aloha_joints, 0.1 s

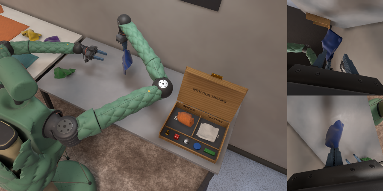R joints 101 42 -81 98 -80 104 -13, 792 -194 1171, 0 0 -100, -94 35 0, 2. L joints 78 45 -87 106 -16 22 -85, 778 -21 1032, 13 -99 -9, 99 13 0, 52. Torso joints 624. Base. Camera -353 -814 2258, 58 23 -78, 42 -91 4
[1.365, 0.794, -1.524, 1.857, -0.281, 0.378, -1.490, 0.48, 1.755, 0.739, -1.421, 1.704, -1.402, 1.816, -0.222, 0.02, 0.624, 0.000, 0.000, 0.000]

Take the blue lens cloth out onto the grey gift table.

[1.353, 0.780, -1.511, 1.844, -0.281, 0.387, -1.504, 0.48, 1.790, 0.742, -1.468, 1.706, -1.380, 1.791, -0.399, 0.00, 0.623, 0.000, 0.000, 0.000]
